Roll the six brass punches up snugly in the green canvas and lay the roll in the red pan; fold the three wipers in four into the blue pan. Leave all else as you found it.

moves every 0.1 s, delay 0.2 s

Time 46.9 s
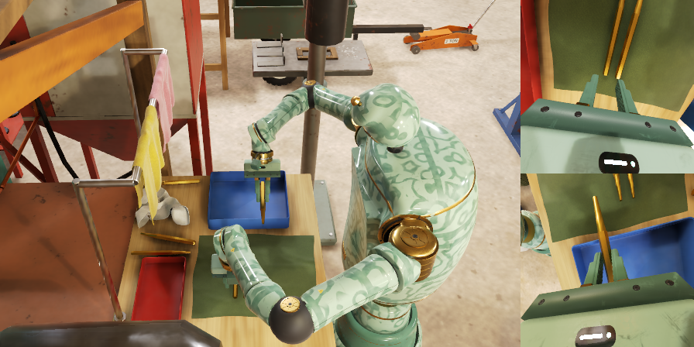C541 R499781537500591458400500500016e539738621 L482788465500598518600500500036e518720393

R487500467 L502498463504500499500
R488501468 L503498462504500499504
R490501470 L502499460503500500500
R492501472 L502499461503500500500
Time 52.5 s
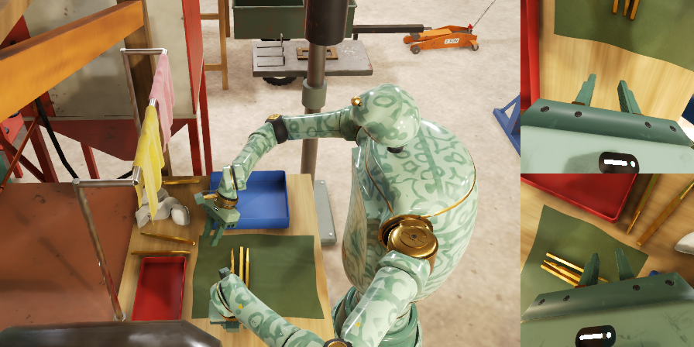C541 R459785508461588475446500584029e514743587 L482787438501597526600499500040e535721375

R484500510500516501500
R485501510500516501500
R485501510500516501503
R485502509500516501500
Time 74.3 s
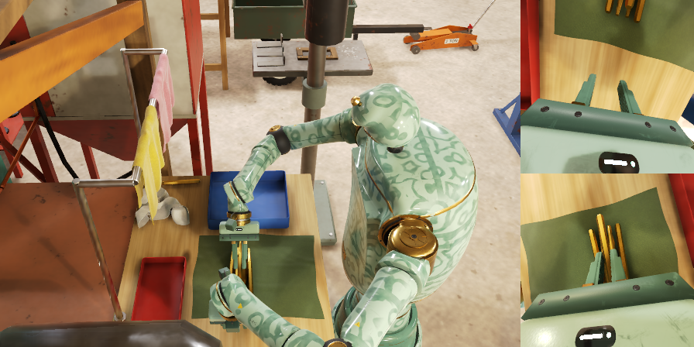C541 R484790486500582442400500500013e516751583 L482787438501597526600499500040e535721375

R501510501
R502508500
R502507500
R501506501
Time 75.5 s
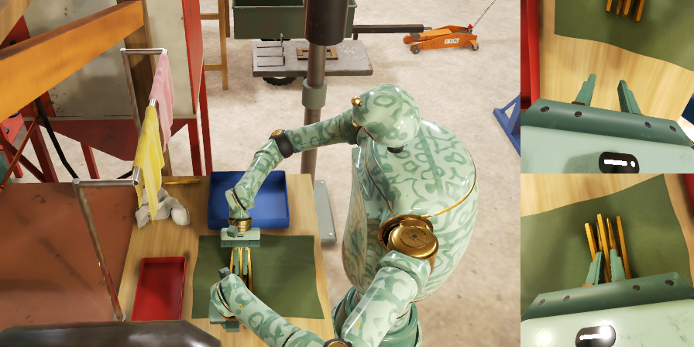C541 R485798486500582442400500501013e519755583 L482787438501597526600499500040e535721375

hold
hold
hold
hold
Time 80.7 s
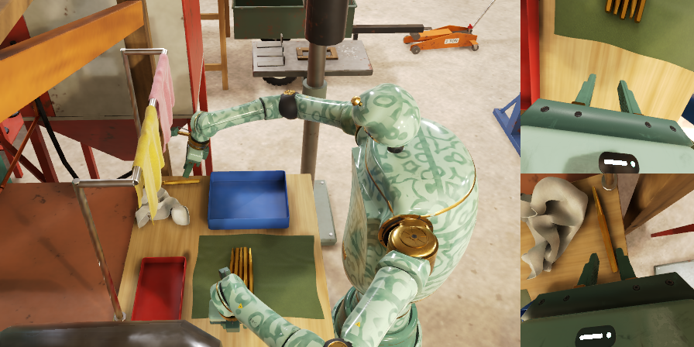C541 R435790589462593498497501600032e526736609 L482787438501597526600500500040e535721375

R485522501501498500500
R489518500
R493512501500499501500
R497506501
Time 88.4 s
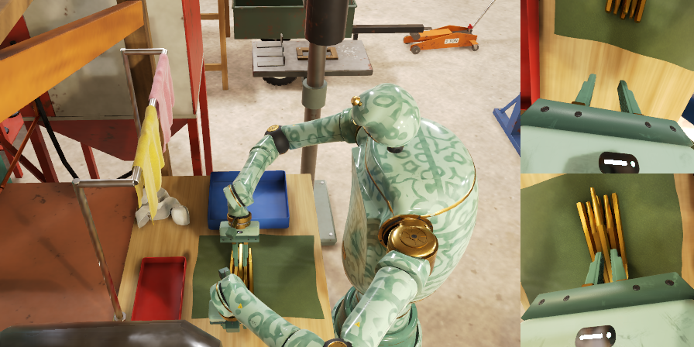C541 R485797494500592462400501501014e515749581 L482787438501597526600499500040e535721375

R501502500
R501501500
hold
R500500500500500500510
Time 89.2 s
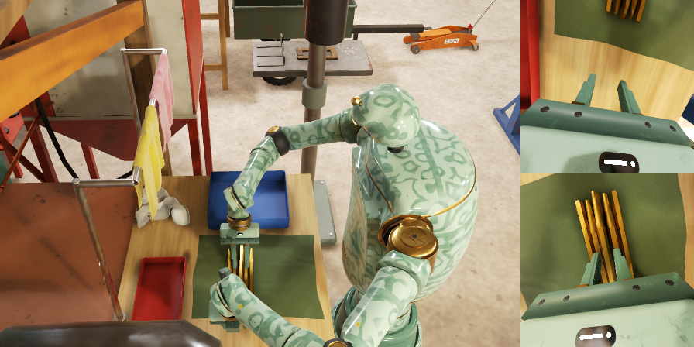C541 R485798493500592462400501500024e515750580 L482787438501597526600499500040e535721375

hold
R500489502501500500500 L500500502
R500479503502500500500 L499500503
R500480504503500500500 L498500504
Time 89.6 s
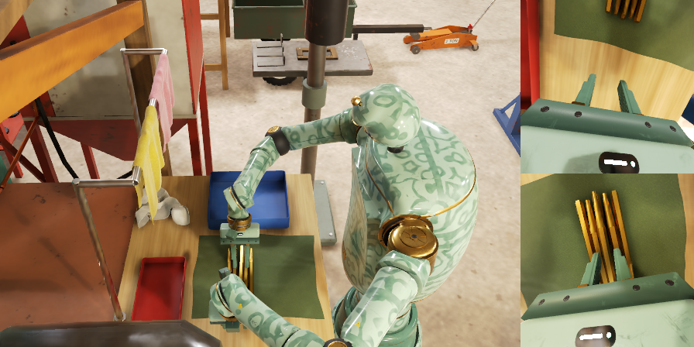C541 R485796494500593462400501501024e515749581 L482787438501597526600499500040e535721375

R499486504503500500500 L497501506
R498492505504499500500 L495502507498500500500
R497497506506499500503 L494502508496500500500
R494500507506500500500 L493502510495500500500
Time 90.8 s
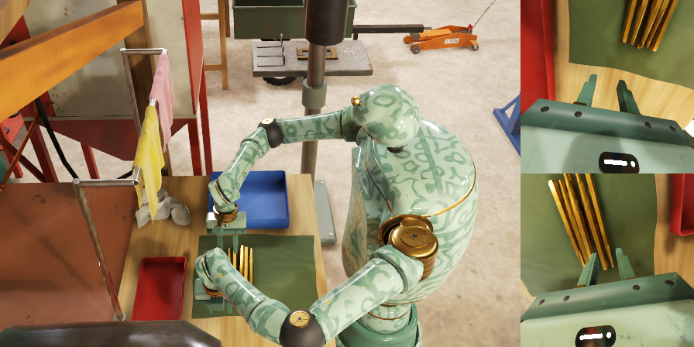C541 R473792503501599487400501500031e509737574 L470791454501599510600499500037e517722395

R477505511507500500500 L480506527495500501500e481500537
R476506511507500500500 L479507528495500501500e482501541
R476507511506500501500 L479507528496500501500e484504543
R485504507504500501500 L487504518497500500500
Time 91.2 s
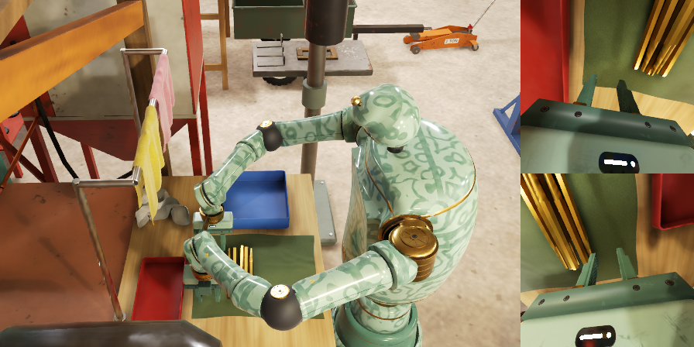C541 R463794508501600496400501500034e507736567 L461795466501600503600499500037e508723412

R496501503
R501499500 L501499500
hold
hold
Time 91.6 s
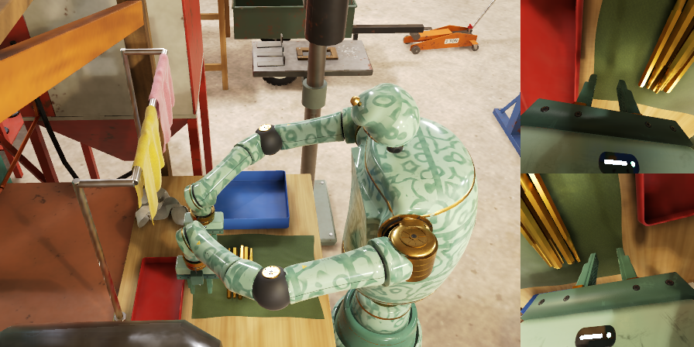C541 R459795510501600500400501500034e507736564 L458796471501600500600499500037e506723420

hold
R499506500 L501506500
R497512499 L501513499
R497512499 L501513500
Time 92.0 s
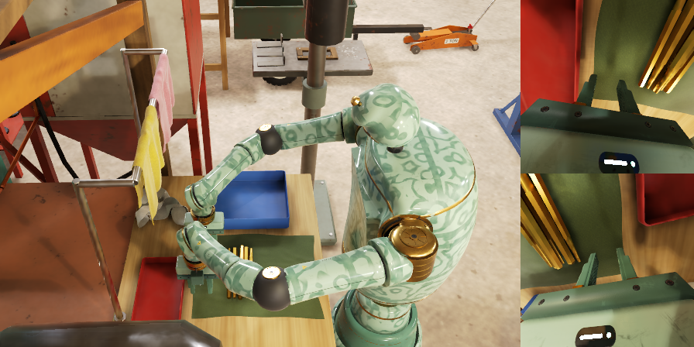C541 R459797510501600500400501500034e507737564 L458797471501600500600499500037e506724420

R499510500 L501510500
R500507501 L501507500
R500505501 L500505500
R500503500 L500504500
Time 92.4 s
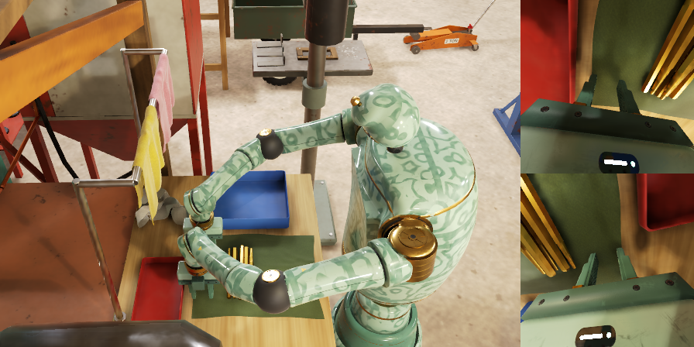C541 R458801510501600500400501500034e508739562 L458802471501600500600499500037e507727420

R501503499 L501504500
R501502499 L501503500
L501502500500500500497
hold
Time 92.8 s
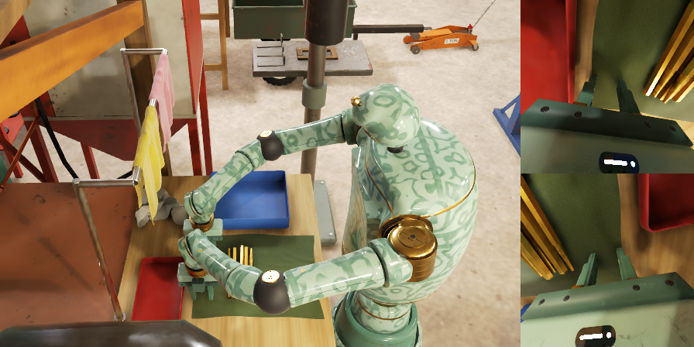C541 R458803510500600500400500500034e508740562 L458803471500600500600500500037e507728420

hold
hold
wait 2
R502502500500500500497 L502502500500500500497
R502502500500500500491 L503502500500500500492
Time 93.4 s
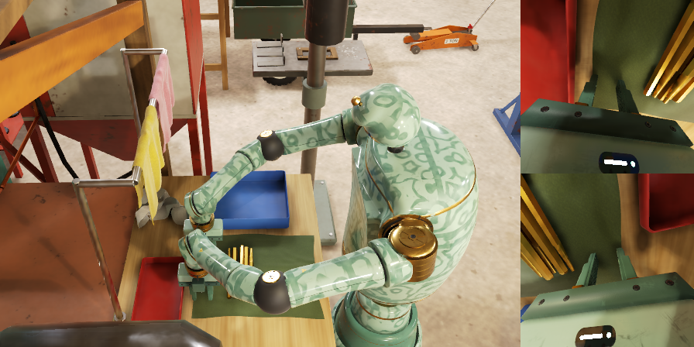C541 R458803510500600500400500500034e508740562 L458803471500600500600500500031e507728420

R503501500 L504502500
R504501501500500499497 L504502500500500499496
hold
R503501501500500500496 L503502499500500499496
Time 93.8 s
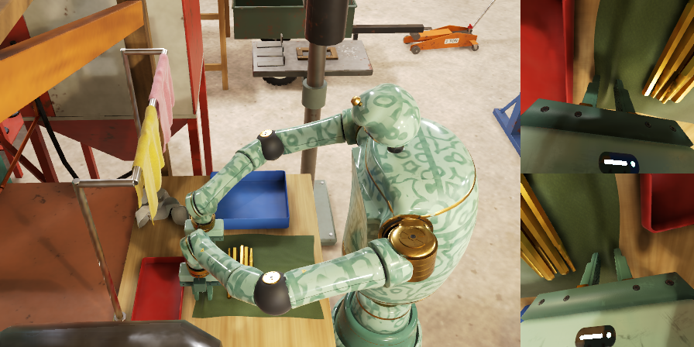C541 R459803510500600500400500500022e508740563 L459803471500600500600500500022e507728420

R503502501 L504502499
R503501500500500499495 L504502500500500500495
R503501500 L503502500
R503501500500500500496 L503502500500500499496
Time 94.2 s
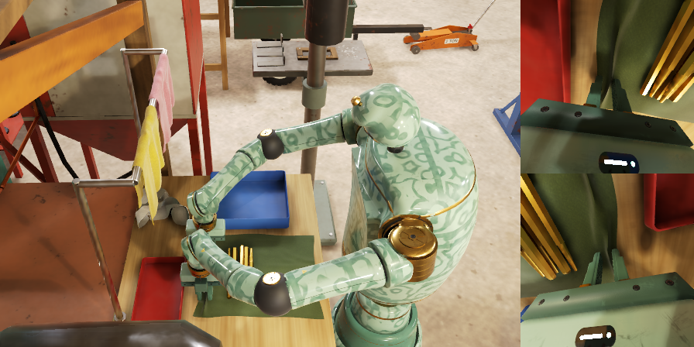C541 R460803510500600500400500500014e508740563 L460803471499600500600501500014e507728419

R504501501 L504502500
R504501501500500500497 L504502500500500499497
L504502499
R502501500500500499495 L504502499500500500495
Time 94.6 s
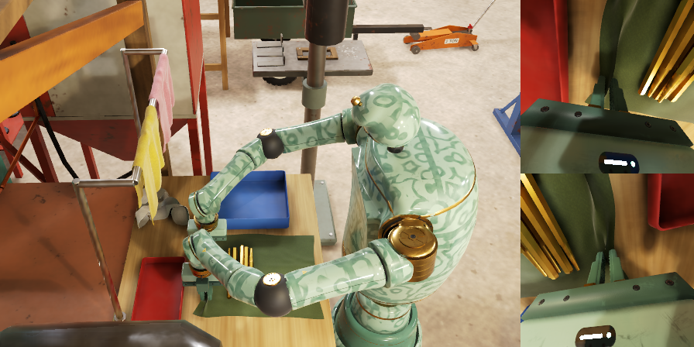C541 R461803510500600499400500500003e508740565 L461803471500600500600500500005e507728418

R503501500
R503501500 L503502500
hold
R502501501
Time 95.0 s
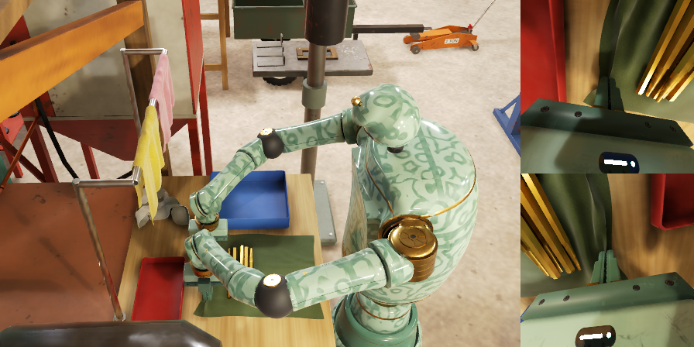C541 R462803509500600499400500500002e508740565 L462803471499600500600501500001e507727417

hold
hold
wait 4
R501498500 L502499499
R501495500 L503496499
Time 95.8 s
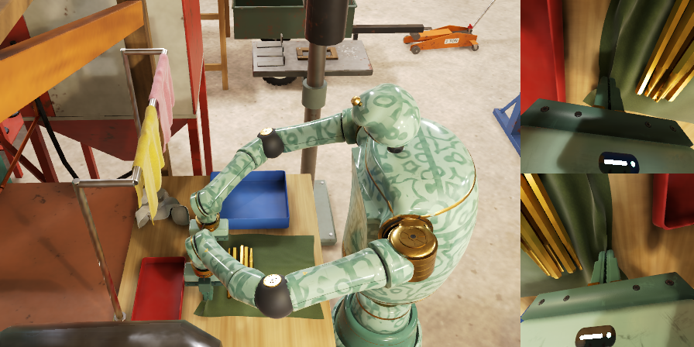C541 R462803510501600499400501500002e508740565 L462803471500600500600500500001e507727417

R502493501 L502493500
R503492501 L503491500
R503492500 L503491500
R503492500 L503492500
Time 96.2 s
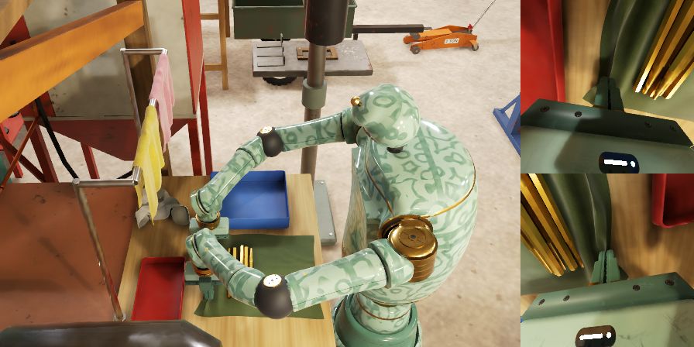C541 R463800510501600499400501500002e508739567 L463801471500600500600500500001e507726416

R504492500 L504493500
R505492500 L505493500
R506492500 L506492500
R506492500 L507492500
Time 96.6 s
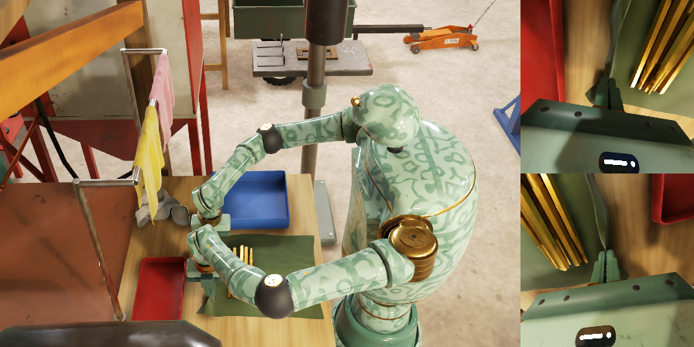C541 R465796510501600499400501500002e508737568 L465797471500600500600500500001e508724415

R507493500 L508493500
R509493500 L509493501
R510492500 L509492501
R509493501 L508492500
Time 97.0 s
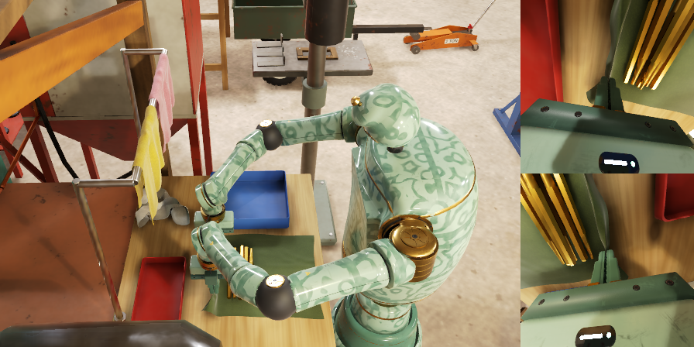C541 R468794510500600499400500500002e508736570 L468794471500600501600500500001e508721413

R505496500 L506496499
R502498500
hold
hold
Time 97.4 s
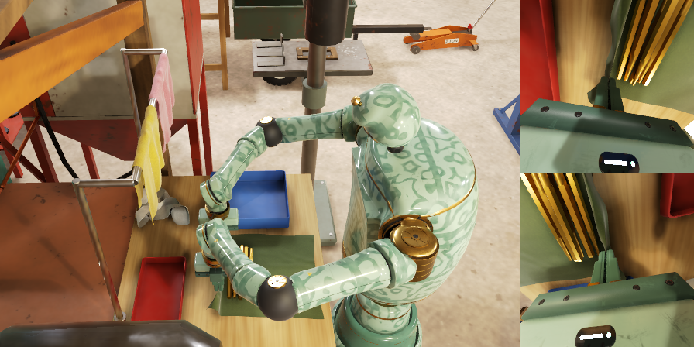C541 R470792510501600499400501500002e507734572 L470793470500600500600500500001e509720411

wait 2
L500499500
hold
R503499500 L503498500
R507497500 L508497500
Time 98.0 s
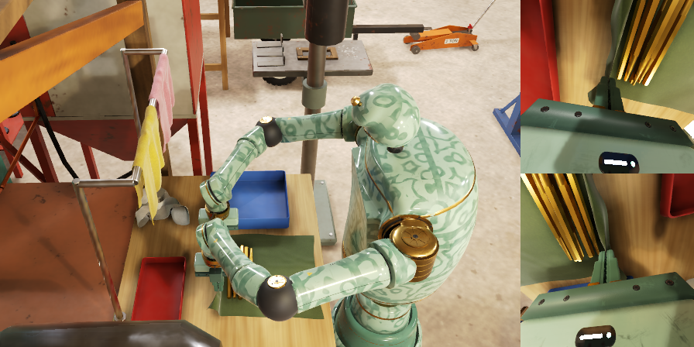C541 R470792510501600499400501500002e507734572 L470792470500600500600500500001e509720411

R511495500 L511496500
R512495500 L512495500
R512497500 L512496500500500499500
R511498500 L512498501
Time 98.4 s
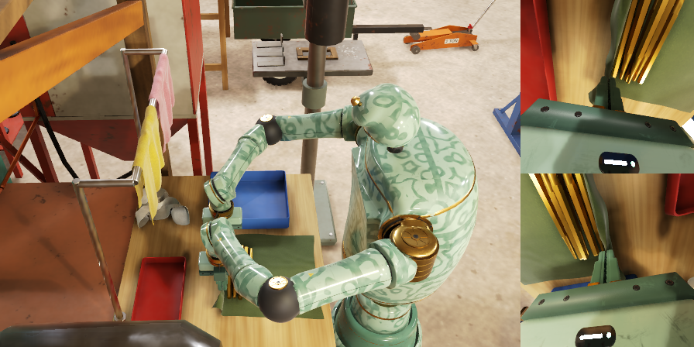C541 R474790510500600499400500500002e508733574 L474791470499600500600501500001e509718409

R511498500 L511499501
R511499500 L511499500
R511499500 L511499500
R511499500 L510499500
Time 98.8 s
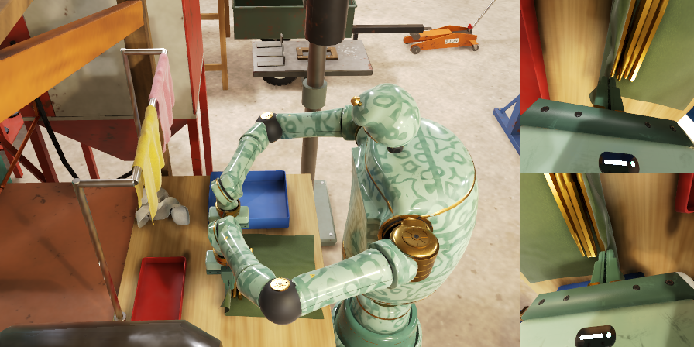C541 R479790510500600500400500500002e508733576 L479791471500600500600500500001e510718407

R511500500 L510499500
R510500500 L511499500
R510499500 L511500500
R510499500 L510500500
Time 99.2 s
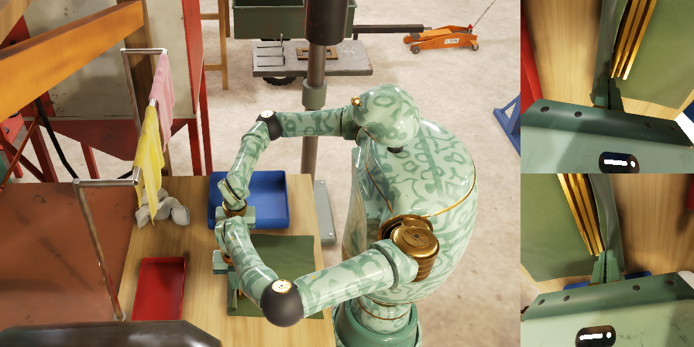C541 R484790510501600500400501500002e508733578 L484790470500600500600500500001e511717406

R508500500 L508499500
L504499500
hold
R501499500
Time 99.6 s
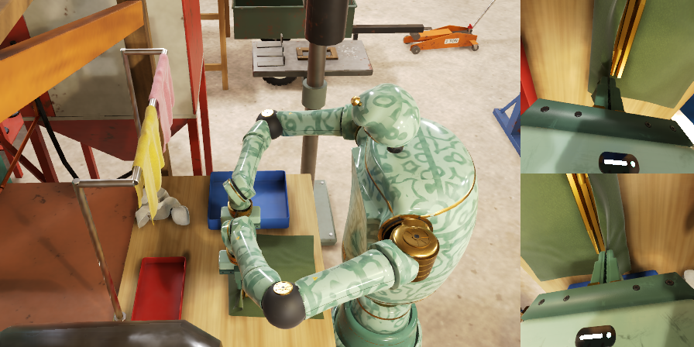C541 R486790510501600500400501500002e509732579 L486790470500600500600500500001e511717405

hold
hold
hold
L501499500
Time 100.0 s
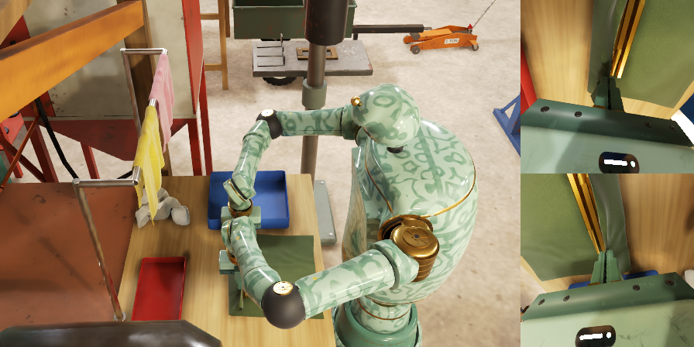C541 R486790510501600500400501500002e509732579 L486790470500600500600500500001e511717405

hold
hold
R505500500 L505499500
R509500500 L510500500
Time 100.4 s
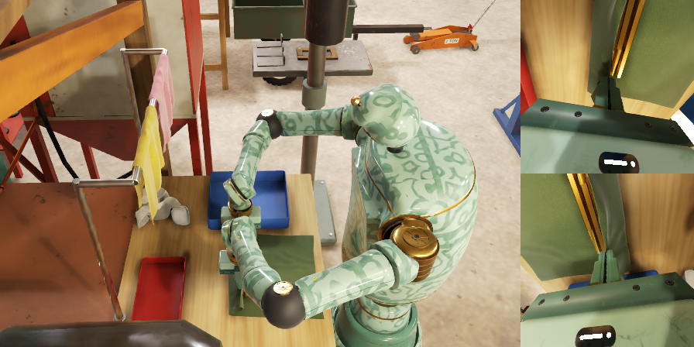C541 R486790510501600500400501500002e509732579 L486790470500600500600500500001e511717405

R510500500 L511500500
R510500500 L511500500
R510501500 L510501500
R510501500 L510501500
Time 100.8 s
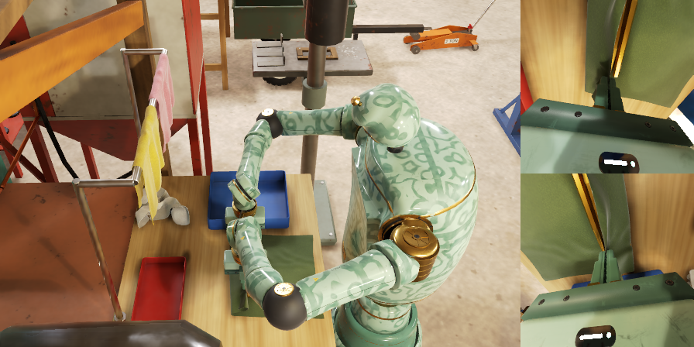C541 R490790509501600500400501500002e509732580 L490791470500600500600500500001e512716403

R509501501 L510501500
R509501501 L509501500
R510501500 L509501500
R510501499 L510501500
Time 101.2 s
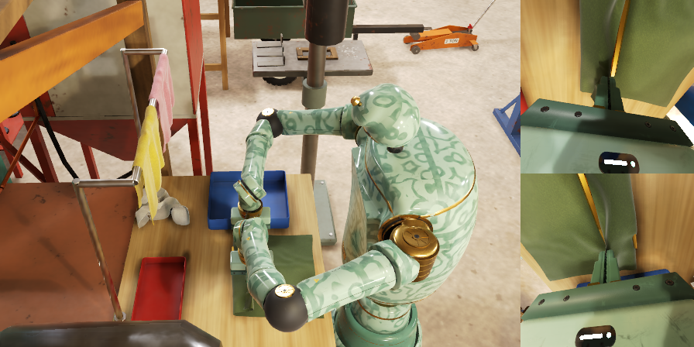C541 R494791510501600500400501500002e509733581 L494791470500600501600500500001e512717403

R509501500 L510501500
R509501500500500500500 L509501500
R509501500 L509502500
R509501500 L509502500
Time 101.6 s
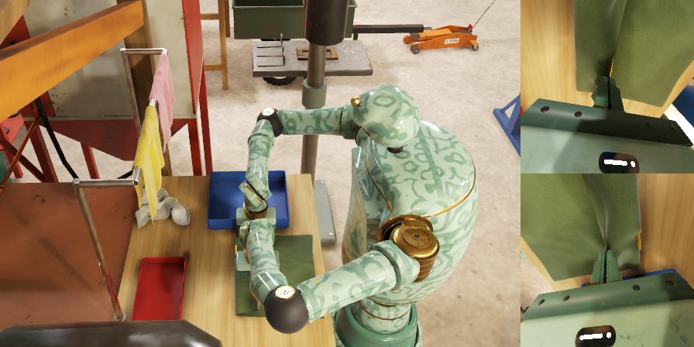C541 R497792509500600500400500500002e509733581 L498792470500600501600500500001e513717402

R506501500
hold
hold
hold
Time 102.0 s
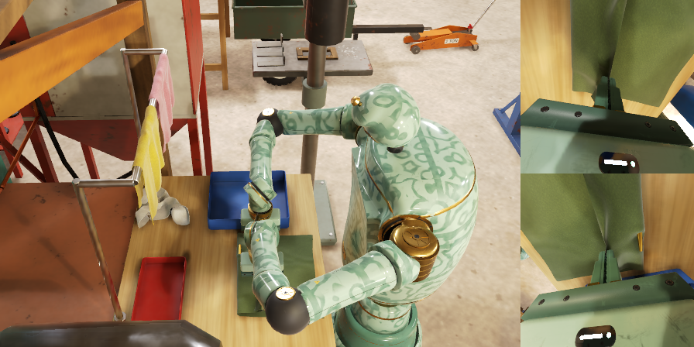C541 R500792509500600500400500500002e509733581 L500793470500600500600500500001e513717402

hold
R505501500 L505501500
R509502500 L509502500
R510503500 L510503500
R510503501 L510503500
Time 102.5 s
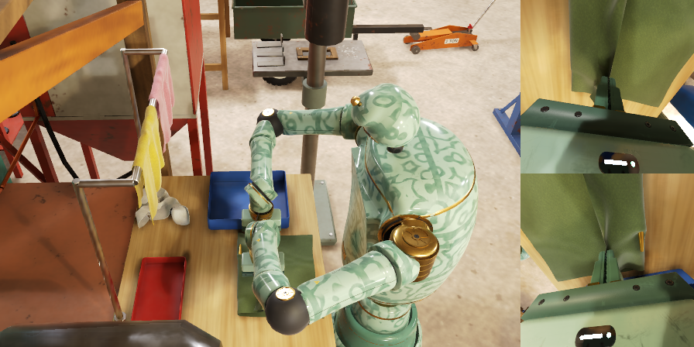C541 R501793509500600500400500500002e510733581 L502793470500600500600500500001e513717401

R509503501 L509503500
R508503500 L508503500e499497502
R507504500 L508504500e499499502
R507504500 L507504500
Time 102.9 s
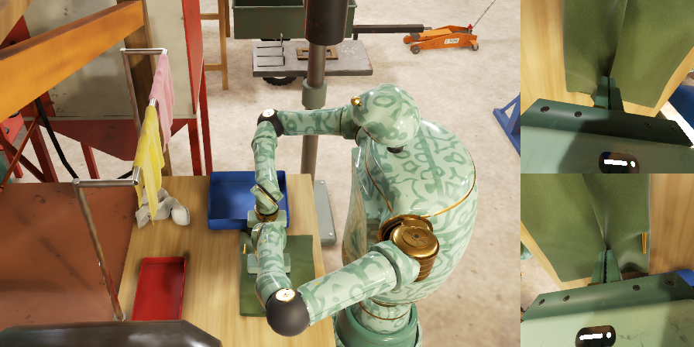C541 R505795509500600500400500500002e510735582 L505795470500600501600500500001e513717402

R506504500 L506505500
R506505500 L506505500
R505505500 L505505500
R504504500 L504504500
